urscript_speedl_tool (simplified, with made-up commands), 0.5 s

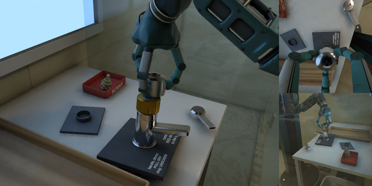R 38 272 498, -2 100 -3, 60 -1 -80, 50, tips 0 -29 151, 31 18 151, -30 17 150. Base. Camera 434, 2 51 86, 100 -4 0

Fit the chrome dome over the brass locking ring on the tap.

speedl(in_tool([-0.019, 0.010, 0.007, 0.02, 0.03, 0.01]), a=5)
rq_move(195)
set_thumb([0.000, 0.000, 0.000])
set_index([0.000, 0.000, 0.000])
set_middle([0.000, -0.002, -0.003])
set_base([0.000, 0.000, 0.000])
